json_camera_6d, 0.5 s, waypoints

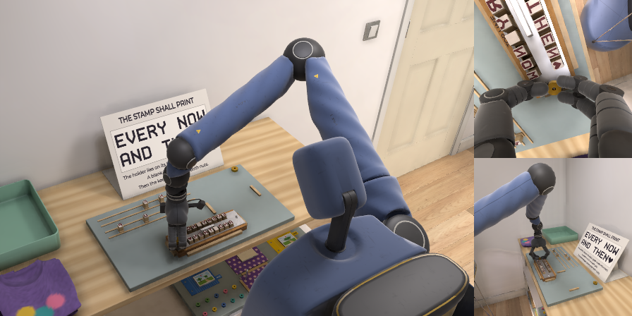R -189 258 1748, -6 80 59, 12 59 -79, 13, tips 0 -19 158, 15 15 160, -15 19 161. Base. Camera 1310, 6 -80 -60
{"arm": {"position": [-0.189, 0.258, 1.748], "rotation": [0.991, -0.023, 0.133, 0.121, 0.595, -0.795], "gripper": 0.013, "thumb": [0.000, -0.019, 0.158], "index": [0.015, 0.015, 0.160], "middle": [-0.015, 0.019, 0.161]}, "base": [0.000, 0.000, 0.000]}

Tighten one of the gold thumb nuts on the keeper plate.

{"arm": {"position": [-0.190, 0.258, 1.748], "rotation": [0.991, -0.019, 0.129, 0.115, 0.594, -0.796], "gripper": 0.025, "thumb": [0.000, -0.026, 0.158], "index": [0.015, 0.022, 0.160], "middle": [-0.015, 0.024, 0.161]}, "base": [0.000, 0.000, 0.000]}
